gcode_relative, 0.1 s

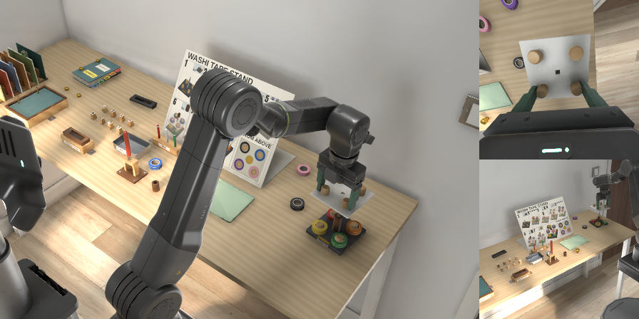R 590 -148 170, -1 1 -100, -13 -99 0, 87. Base. Camera -324 -536 1126, 60 46 -66, 61 -79 1

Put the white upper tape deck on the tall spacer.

G91 G1 X0.1 Y-0.1 Z-2.5 A0.0 B0.0 C0.0 S77.5
